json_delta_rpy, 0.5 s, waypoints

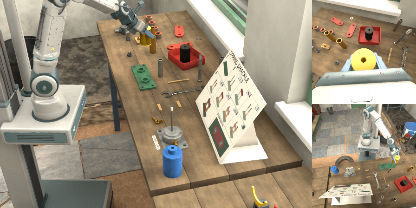R 465 387 215, 51 45 -74, 66 -75 0, 55. Base. Camera 626 -1486 1129, -6 81 -58, 100 5 -2

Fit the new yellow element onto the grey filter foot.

{"arm": {"position": {"x": 109.3, "y": -160.8, "z": 25.0}, "rotation": {"roll": -0.2, "pitch": -0.1, "yaw": -20.0}, "grip": 0.47}}
